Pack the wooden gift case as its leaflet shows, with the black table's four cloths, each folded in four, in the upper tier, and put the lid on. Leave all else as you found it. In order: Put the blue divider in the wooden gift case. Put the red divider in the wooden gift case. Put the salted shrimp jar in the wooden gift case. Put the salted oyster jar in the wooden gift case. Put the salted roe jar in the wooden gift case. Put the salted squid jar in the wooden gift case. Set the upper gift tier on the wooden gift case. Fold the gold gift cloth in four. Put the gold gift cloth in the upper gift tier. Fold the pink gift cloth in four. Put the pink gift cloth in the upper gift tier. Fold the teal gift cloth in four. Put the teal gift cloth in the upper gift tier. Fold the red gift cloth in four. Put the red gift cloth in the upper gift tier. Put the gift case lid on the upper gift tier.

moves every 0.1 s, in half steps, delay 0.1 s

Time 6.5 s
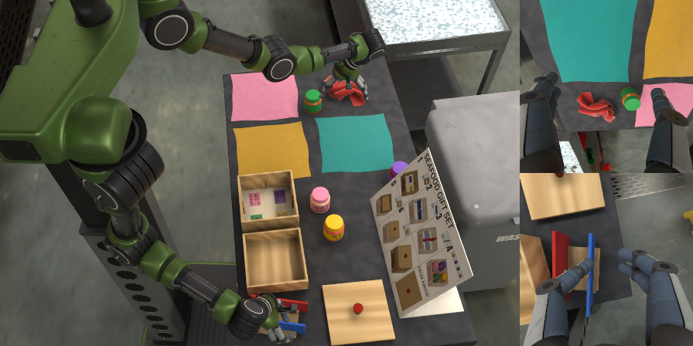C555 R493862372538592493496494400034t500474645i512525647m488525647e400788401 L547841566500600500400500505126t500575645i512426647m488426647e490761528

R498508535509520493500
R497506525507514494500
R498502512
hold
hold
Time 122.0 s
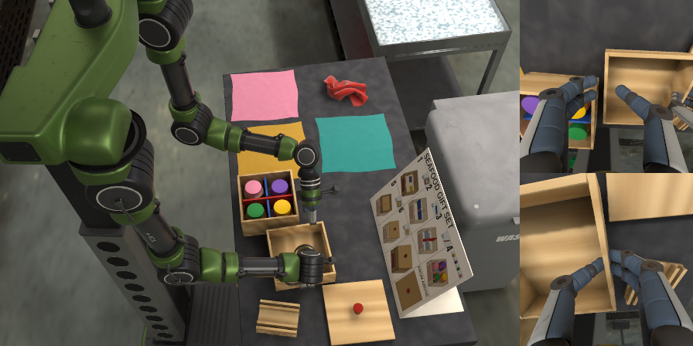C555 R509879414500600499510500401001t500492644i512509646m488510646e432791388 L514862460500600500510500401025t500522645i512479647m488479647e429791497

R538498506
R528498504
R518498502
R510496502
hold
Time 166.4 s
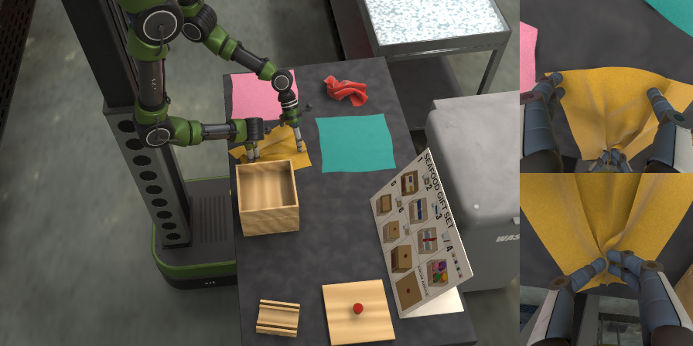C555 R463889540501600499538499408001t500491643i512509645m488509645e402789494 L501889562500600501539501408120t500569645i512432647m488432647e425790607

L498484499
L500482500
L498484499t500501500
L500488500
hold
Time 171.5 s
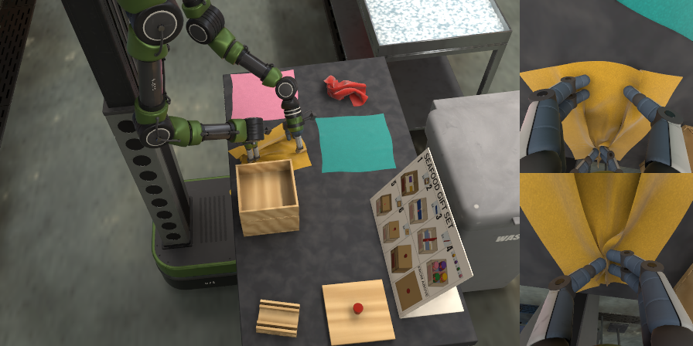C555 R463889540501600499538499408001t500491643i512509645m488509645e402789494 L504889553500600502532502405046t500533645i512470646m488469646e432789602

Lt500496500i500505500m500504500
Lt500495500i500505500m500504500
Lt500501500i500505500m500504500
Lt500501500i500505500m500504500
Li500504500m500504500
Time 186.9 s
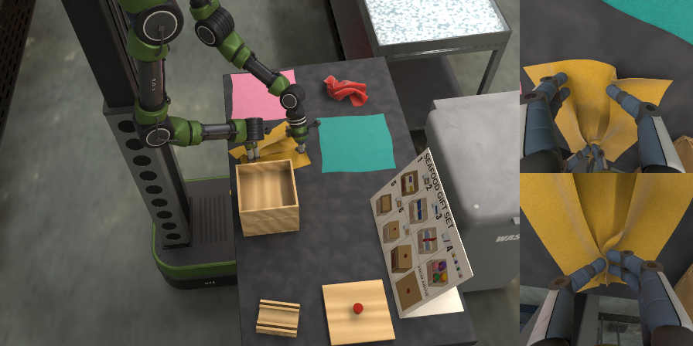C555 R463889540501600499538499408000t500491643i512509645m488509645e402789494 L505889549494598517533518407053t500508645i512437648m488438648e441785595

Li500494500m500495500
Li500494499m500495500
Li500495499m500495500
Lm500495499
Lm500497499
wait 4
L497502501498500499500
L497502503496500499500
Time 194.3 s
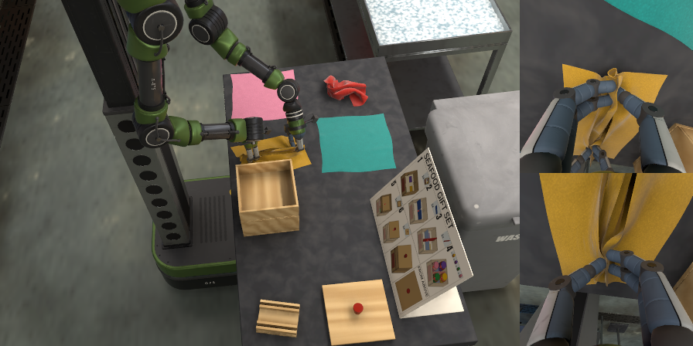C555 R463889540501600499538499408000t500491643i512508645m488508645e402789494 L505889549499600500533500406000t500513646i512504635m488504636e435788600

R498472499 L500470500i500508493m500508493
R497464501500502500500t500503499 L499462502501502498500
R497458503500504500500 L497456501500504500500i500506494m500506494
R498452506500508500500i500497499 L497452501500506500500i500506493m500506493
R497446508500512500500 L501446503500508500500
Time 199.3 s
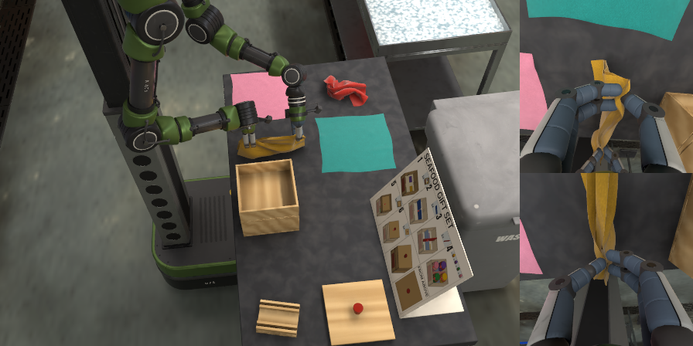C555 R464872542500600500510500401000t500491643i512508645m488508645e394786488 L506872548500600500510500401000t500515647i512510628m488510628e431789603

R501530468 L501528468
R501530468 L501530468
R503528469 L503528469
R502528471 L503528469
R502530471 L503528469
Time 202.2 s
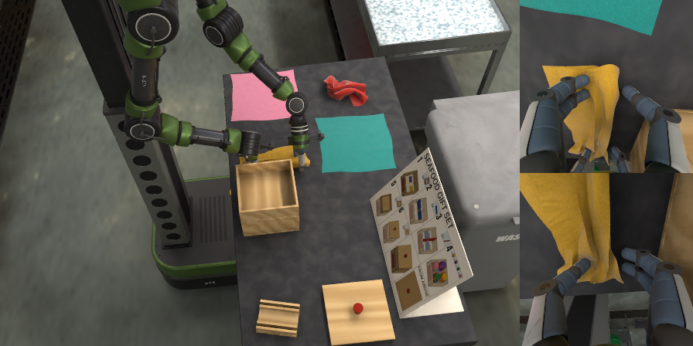C555 R465888526500600500510500401045t500468646i512530646m488530646e394787499 L508887532500600500510500401046t500532646i512469647m488469647e448780588

R498498499 L498498499
R498496499 L498496499
L499496497
R498496499 L499496497
R496496499 L499496497
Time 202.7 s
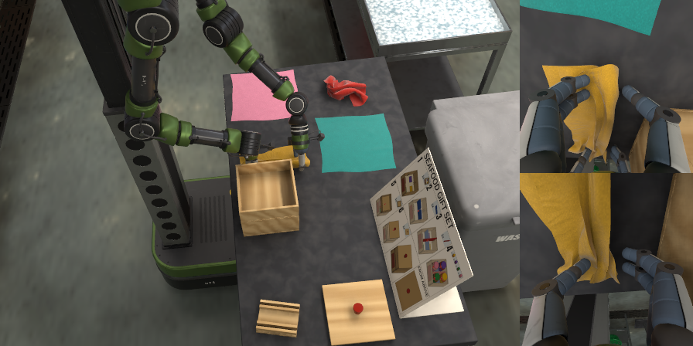C555 R465887526500600500510500401045t500468646i512530647m488530646e394787499 L508887531500600500510500401045t500532646i512469646m488469647e448780588

R498494499 L499494497
R498494499 L499494497
R498494499 L499492497
R498492499 L499492497
R498490499 L500490496
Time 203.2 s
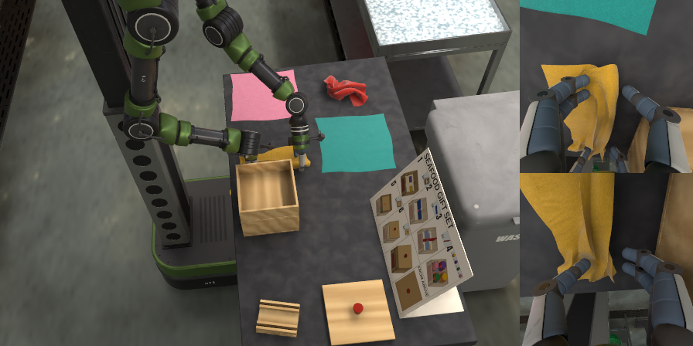C555 R465886526500600500510500401045t500468646i512530647m488530646e393787499 L508886531500600500510500401045t500532646i512469646m488469647e448780588

R498488499 L500488496
R498488499 L500486496
R498484499 L499484497
R499478502 L497478501
R498468506 L496468505
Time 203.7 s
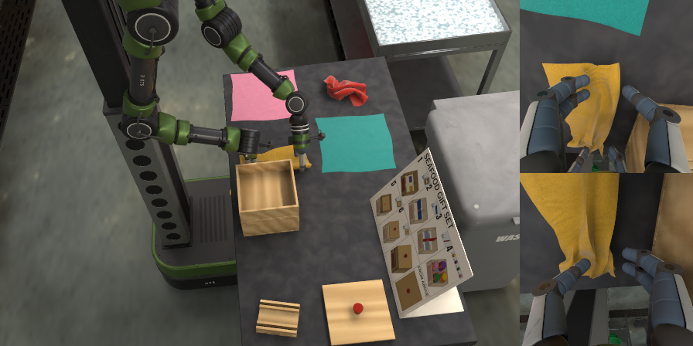C555 R465884525500600500510500401045t500468646i512530647m488530646e392786499 L508884529500600500510500401045t500532646i512469646m488469647e447781588

R497458509 L497458509
R496448511 L495448513
R497444514 L496444516
R497444514 L496444516
R496452511 L497452514
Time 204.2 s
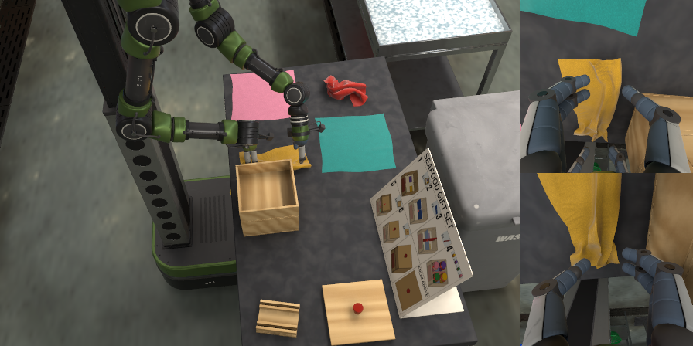C555 R465875527500600500510500401045t500468646i512530647m488530646e388785498 L508875531500600500510500401045t500532646i512469646m488469647e441785593

R497464509 L498462510
R498476506 L497476508
hold
hold
hold
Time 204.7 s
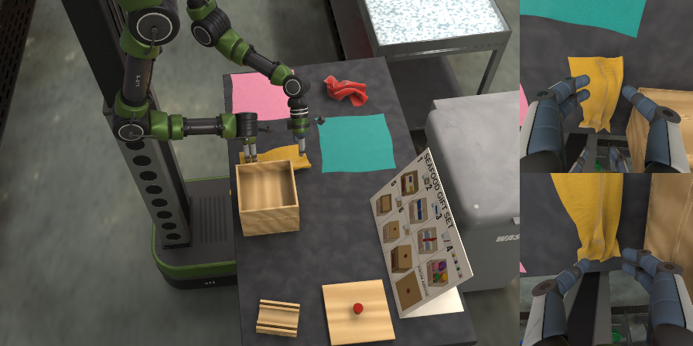C555 R465868529500600500510500401045t500468646i512530647m488530646e386784496 L508868533500600500510500401045t500532646i512469646m488469647e437786596

Lt500509500i500507500m500506500
Lt500522500i500506502m500506502
Lt500516502i500506502m500506502
Lt500510502i500507502m500507502
Lt500507501i500509500m500509500
Lt500508501i500510499m500510499
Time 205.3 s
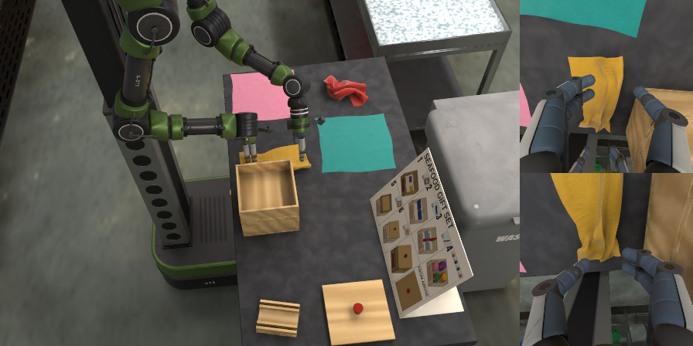C555 R465868529500600500510500401045t500468646i512530647m488530646e386784496 L508868533500600500510500401056t500550648i512477649m488477649e437786596

Lt500509500i500511498m500511498
Lt500508500i500510498m500510498
Lt500508500
Lt500508499
Lt500508499i500502500m500502500
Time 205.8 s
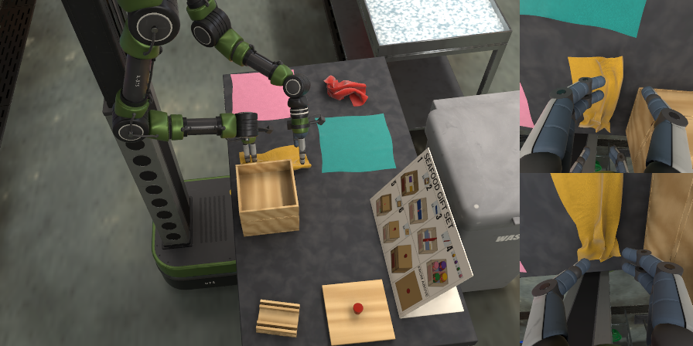C555 R465868529500600500510500401045t500468646i512530647m488530646e386784496 L508868533500600500510500401056t500563648i512491647m488490647e437786596

Lt500508498
Lt500508498
Rt500509500i500511500m500511500
Rt500509502i500515501m500515501
Rt500510502i500515501m500515501
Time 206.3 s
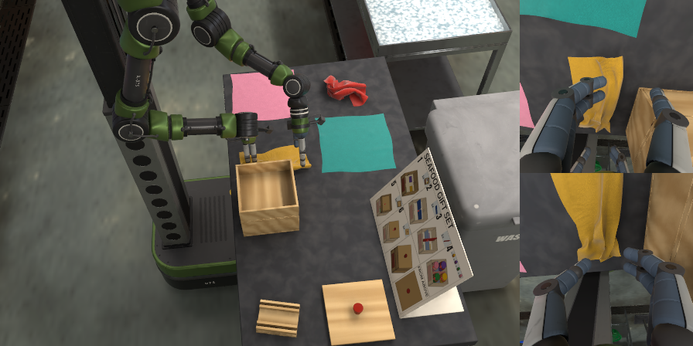C555 R465868529500600500510500401046t500472646i512535647m488535647e386784496 L508868533500600500510500401065t500574646i512492647m488492647e437786596

Rt500511501i500515500m500516500
Rt500513498i500511499
Rt500511498
hold
hold
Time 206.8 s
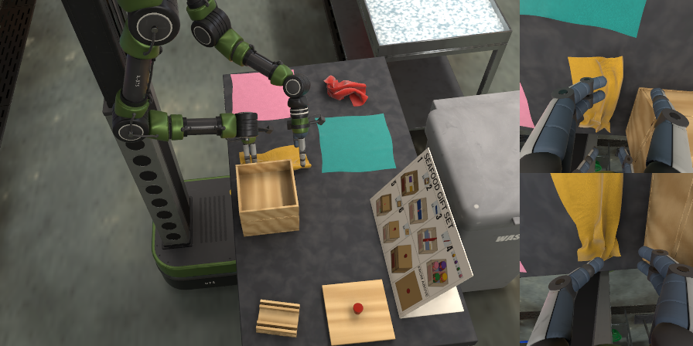C555 R465868529500600500510500401047t500489646i512553647m488553647e386784496 L508868533500600500510500401065t500575645i512492647m488492647e437786596

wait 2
R495502507 L496502505498498499500
R493506512 L496504511
R489514524498500499500 L494512521496496500500
R486518533496498499500 L493518530494494500500
R482524542 L492524538492492499500
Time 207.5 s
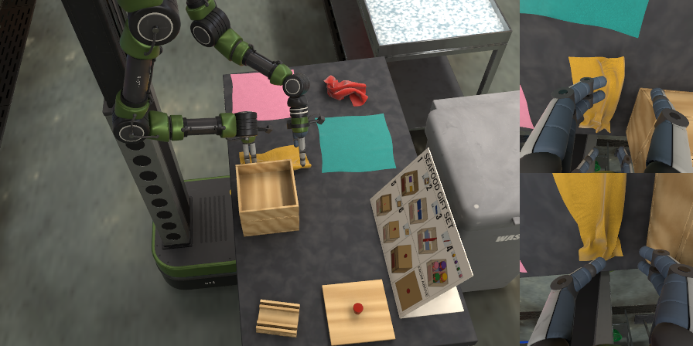C555 R464869530500600500510500401046t500491645i512554647m488554647e387784494 L508868534500600499511499401065t500575645i512492647m488492647e436787597

R481526546496498499500 L492526540492490497500
R480528548496498500500 L493526542492490497500
R480528548496498500500 L493528542494490498500
R480528548496498499500 L493528542492490497500
R480528548496498499500 L491528541492492497500
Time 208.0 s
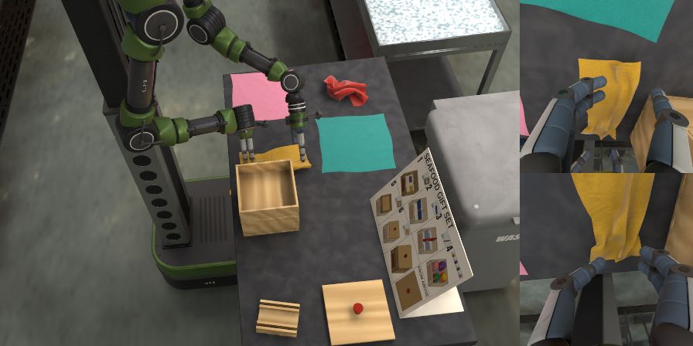C555 R461875540500600496512496401046t500491645i512554647m488554647e393785487 L507874543501600493518493402065t500575645i512492647m488492647e432788601

R482528544 L492528538492492497500
R482530538498498499500 L494528534494492498500
R486530527498498499500 L495530526
R492532516 L496530516498496499500
R495532507 L497532508
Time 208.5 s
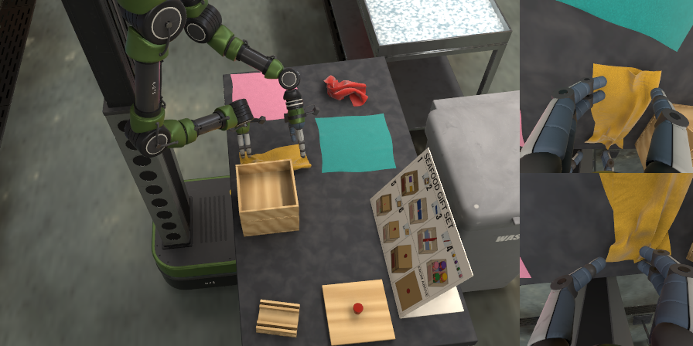C555 R458881548501600493513493401046t500491645i512554647m488554647e400787484 L506881550503599489524489403065t500575645i512492647m488492647e429789605

R497530503 L499530504
R497526501 L497526501
R497522501 L497522501
R497516501 L498516499
R497512501 L498512499
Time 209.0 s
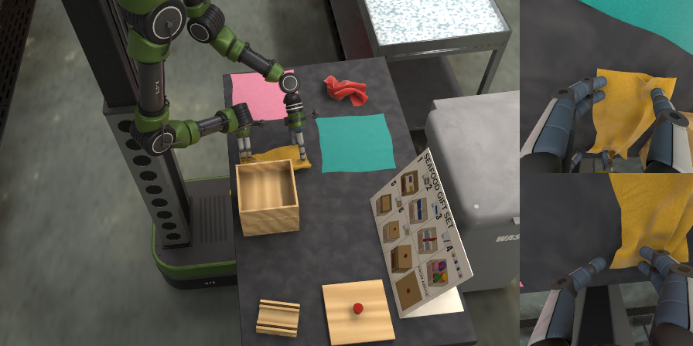C555 R457888549501600493513493401046t500491645i512554647m488554647e403788486 L506887551503599489524488404065t500575645i512492647m488492647e432789604

hold
R500504500 L498504499
R500502500
hold
hold
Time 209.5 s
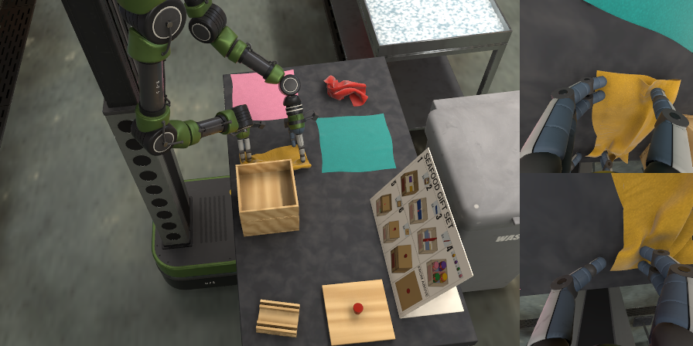C555 R457889549501600493513493401046t500491645i512554647m488554647e404788486 L506889551503599489524488404066t500575645i512492647m488492647e434788603

Rt500499501 Lt500497500
Lt500484505
Lt500477506
Rt500498502 Lt500477505
Lt500477503
Rt500497501 Lt500477501
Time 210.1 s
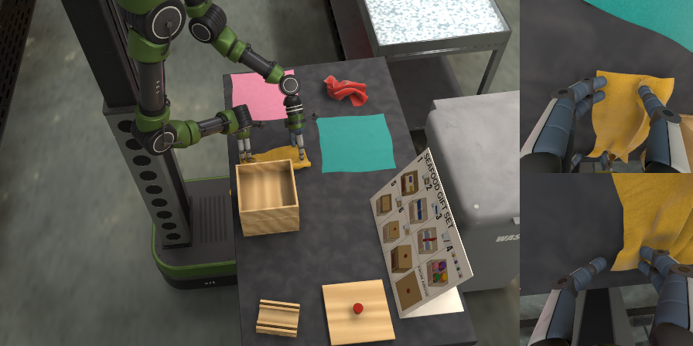C555 R457889549501600493514493401046t500491646i512554647m488554647e404788486 L506889551503599489524488404045t500554651i512492647m488492647e434788603

Lt500477499
Rt500496500 Lt500477497
Lt500478496
Lt500482495
Lt500488496
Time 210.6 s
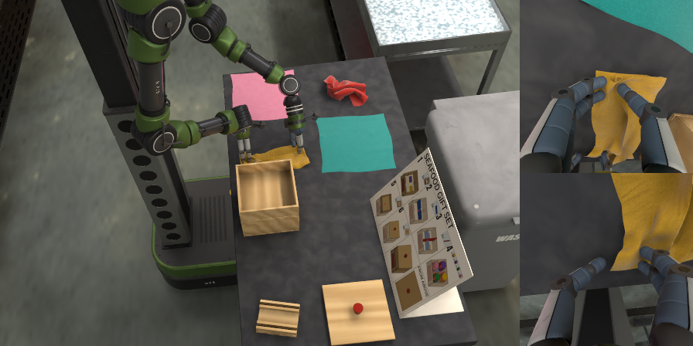C555 R457889549501600493514493401047t500490645i512554647m488554647e404788486 L506889551503599488524488404012t500522650i512492647m488492647e434788603

Rt500498501 Lt500493497
Rt500498502 L497500501
Rt500499502
Rt500498502i500489500m500490500
Rt500498500i500484500m500484500
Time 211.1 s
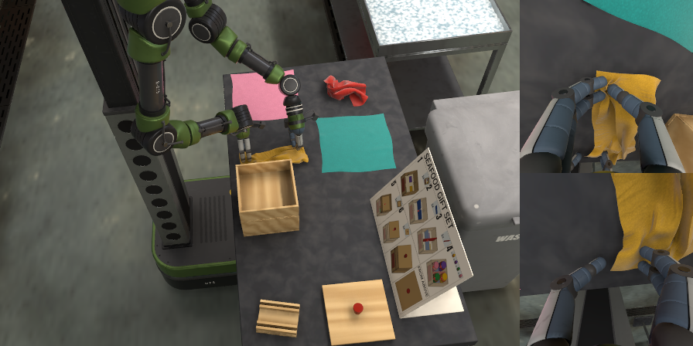C555 R457889549501600493513493401046t500491646i512554647m488554647e404788486 L506889551503599489524488404001t500510646i512492647m488492647e434788603

Rt500499500i500489502m500488502
Ri500492502m500491502
Ri500492502m500491502
Ri500490501m500490501
Ri500490501m500489500
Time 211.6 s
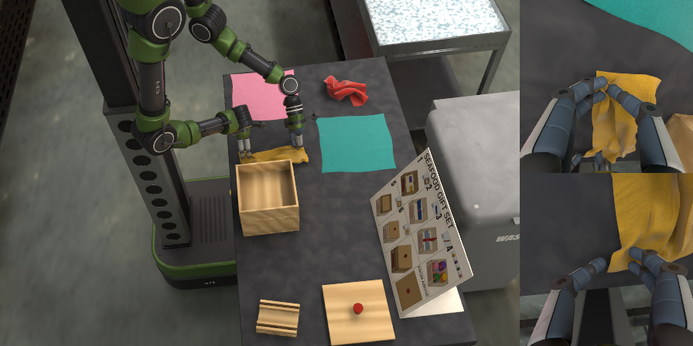C555 R457889549501600493514493401032t500491645i512540648m488539649e404788486 L506889551503599489524488404001t500510646i512492647m488492647e434788603

Ri500490500m500488500
Rt500500501i500489500m500488499
Ri500489499m500488499
Rt500501501i500489499m500488499
Rt500501500i500489498m500489499
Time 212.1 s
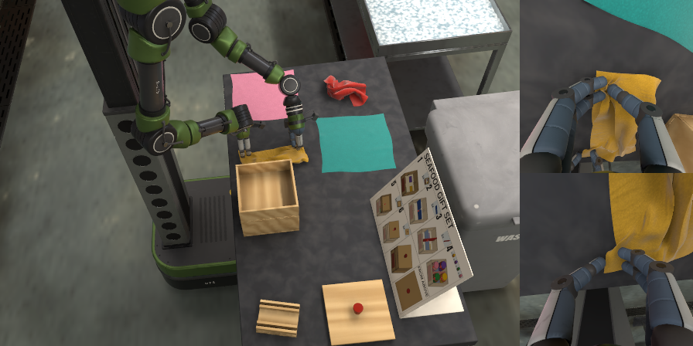C555 R457889549501600493513493401018t500491646i512523649m488527649e404788486 L506889551503599489524488404001t500510646i512492647m488492647e434788603

Ri500489499m500489499
Rt500500499i500491498m500489498
Rm500488498
Rt500499499m500488498
Rt500499500m500488498
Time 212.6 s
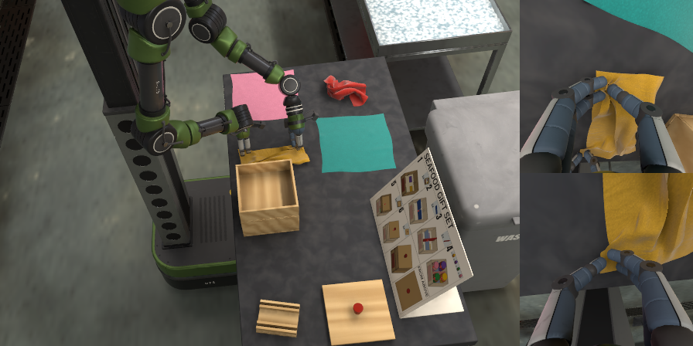C555 R457889549501600493514493401007t500492645i512509647m488521649e404788486 L506889551503599489524488404001t500510646i512492647m488492647e434788603

R499504504
Rm500488497
hold
hold
hold
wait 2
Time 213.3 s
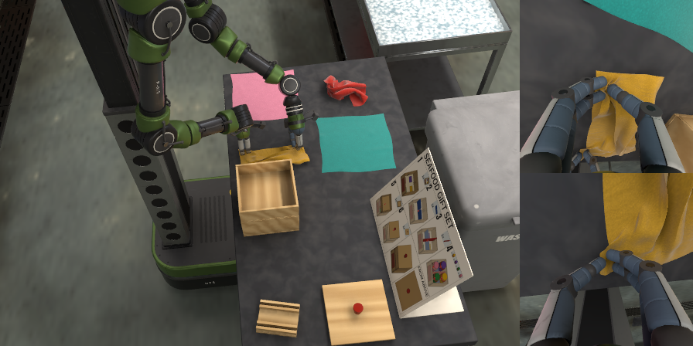C555 R457889549501600492514492401004t500491645i512508646m488515648e404788487 L506889551503599489524488404001t500510646i512492647m488492647e434788603

hold
Rt500500501
Rt500499501
Rt500499502
Rt500498502
Rt500496502
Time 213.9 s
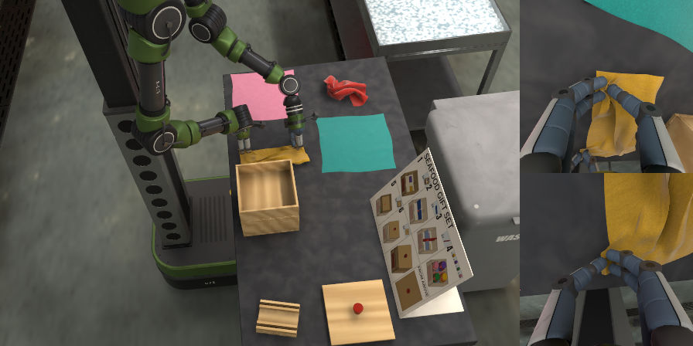C555 R457889549501600493514493401000t500492645i512508646m488509647e404788487 L506889551503599489524488404001t500510646i512492647m488492647e434788603

Rt500494502
Rt500493501
Rt500505500i500496500m500495500 Lt500494500i500505500m500505500
Rt500505500
Ri500496500m500495500 Lt500494500i500505500m500506500
Rt500505499i500495500m500494499 Lt500496498m500505499
Ri500495500m500498499 Lt500491496i500506497m500507497
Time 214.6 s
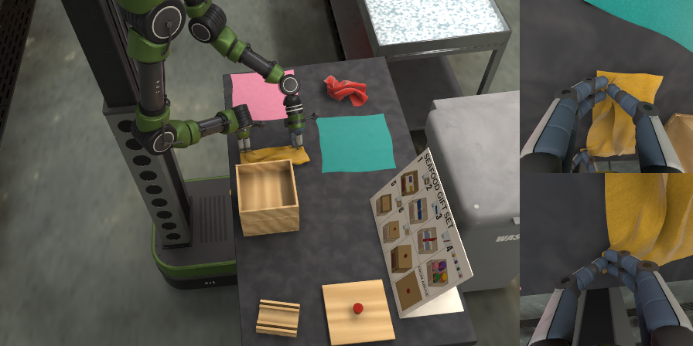C555 R457889550501600493513493401000t500494646i512505647m488507647e404788487 L506889551503599489524488404000t500508647i512494648m488494648e434788603

Rt500505498i500498499m500495498 Lt500485493i500510495m500511495
Rt500510495i500494496m500491496 Lt500482491i500513494m500513494
Rt500515493i500491495m500488495
Rt500515492i500490495m500487494
Rt500514493
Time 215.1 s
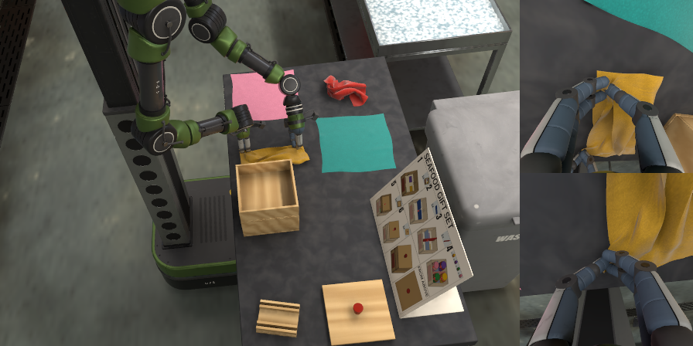C555 R458889549501600493513493401000t500496645i512503646m488506647e404788487 L506889551503599489524488404000t500507646i512495647m488494648e434788603

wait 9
R498500499 L498498499
R498496499 L498494499
R498490499 L498488499t500484492
R498484499m500488495 L500482500
R498478499t500512494 L498478499i500511495
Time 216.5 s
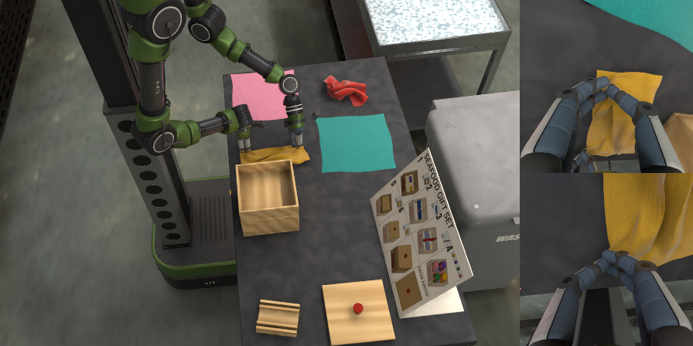C555 R458888549501600493513493401000t500498645i512503646m488504646e404788486 L506888551503599489524488404000t500506646i512496647m488494648e433789603

R496476500 L500476500
R497480501i500491496 L497480501
R497486501 L497484501
hold
Rt500497500i500501500m500501500
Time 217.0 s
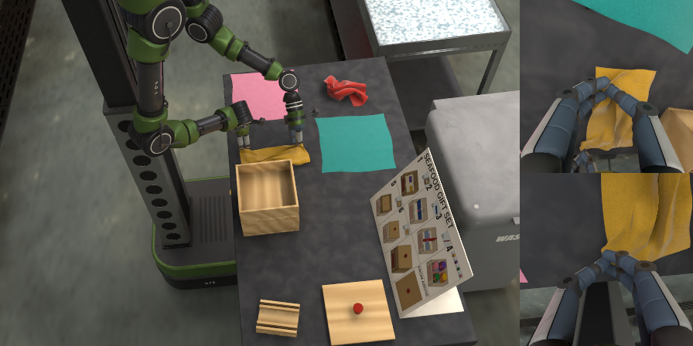C555 R457884549501600493513493401000t500498645i512503646m488503646e402788485 L506884551503599489524488404000t500506646i512496647m488494648e430789604

hold
Rt500500499i500499500m500499500
Rt500505498i500496499m500496498
Rt500503499i500498499m500497499
Rt500501499m500498499
Rt500501500i500499500
Ri500499500
Rt500502499
Rt500501499m500499499
hold
Rt500502499
Ri500498499m500498499
hold
hold
Rt500503499
hold
hold
hold
Rt500502499
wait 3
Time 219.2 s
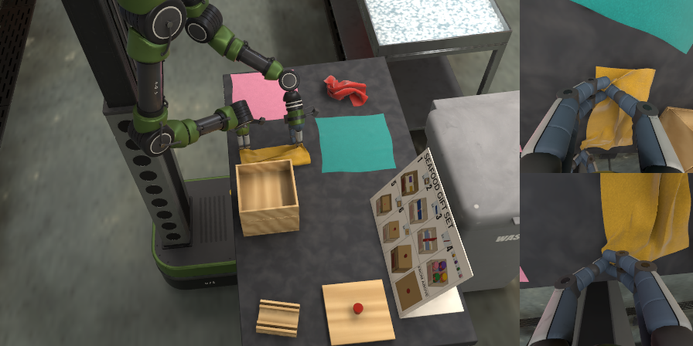C555 R458884549501600493513493401000t500496645i512504646m488504646e402788485 L506883551503599489524488404000t500506646i512497647m488494648e430789605

hold
hold
hold
hold
hold
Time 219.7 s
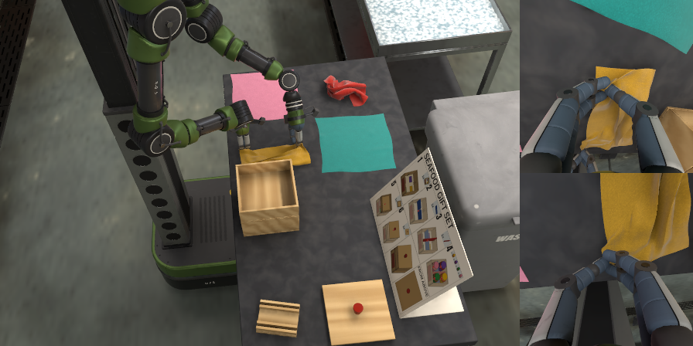C555 R458884549501600493513493401000t500496645i512504646m488504646e402788485 L506883551503599489524488404000t500506646i512497647m488494648e430789605

hold
hold
hold
hold
hold
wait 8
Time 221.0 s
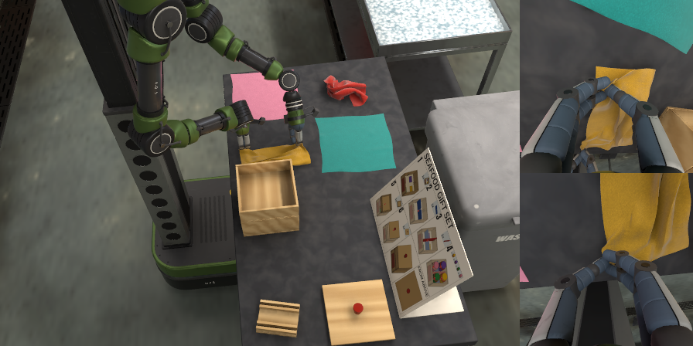C555 R458884549501600493513493401000t500496645i512504646m488504646e402788485 L506883551503599489524488404000t500506646i512497647m488494647e430789605

hold
hold
hold
hold
hold
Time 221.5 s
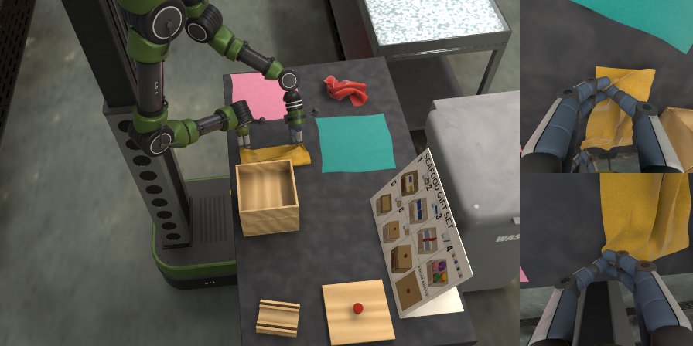C555 R458884549501600493513493401000t500496645i512504646m488504646e402788485 L506883551503599489524488404000t500505646i512497647m488495647e430789605

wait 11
Rt500495500i500504500m500504500
Rt500496499
Rt500492501
Rt500491502
Rt500490502i500501500
Rt500490501
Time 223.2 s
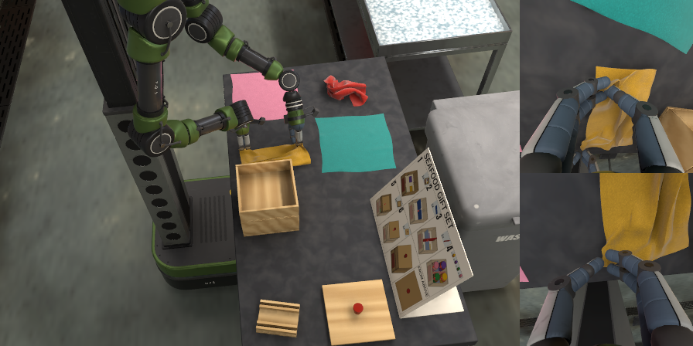C555 R458884549501600493513493401004t500486646i512507646m488508646e402788485 L506883551503599489524488404000t500505646i512497647m488495647e430789605

Rt500491501
Rt500490501
Rt500490501
Rt500490500
Rt500491500
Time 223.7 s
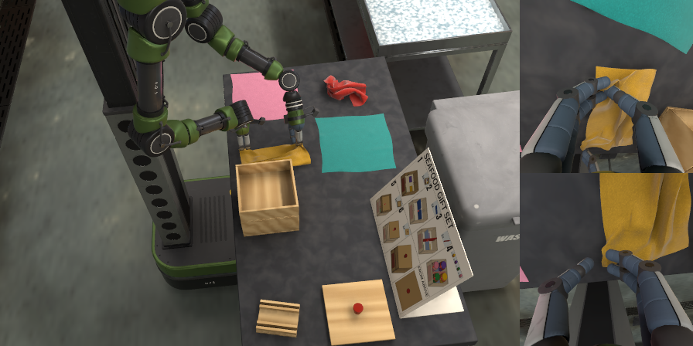C555 R458884549501600493513493401019t500472647i512508646m488508646e402788485 L506883551503599489524488404000t500505646i512497647m488495647e430789605

Rt500491499
Rt500491499
Rt500491499
Rt500490499
Rt500492499
